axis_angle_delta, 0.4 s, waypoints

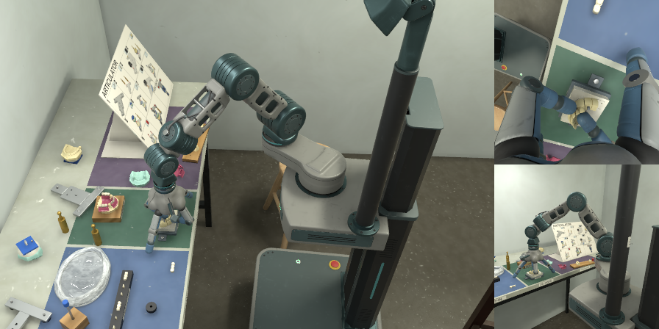R 496 173 20, 0 -2 -100, 94 -34 1, 9, tips 0 -14 128, 112 0 148, 0 14 128, -112 0 148. Base. Camera 191 1115 1221, 6 -71 -70, -99 -10 2

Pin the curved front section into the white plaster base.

position: 0.0 0.0 -0.3; gripper: 1.1; thumb: 0.0 -0.2 0.0; index: 0.0 0.0 0.0; middle: 0.0 0.2 0.0; ring: 0.0 0.0 0.0
base: 0.0 0.0 0.0
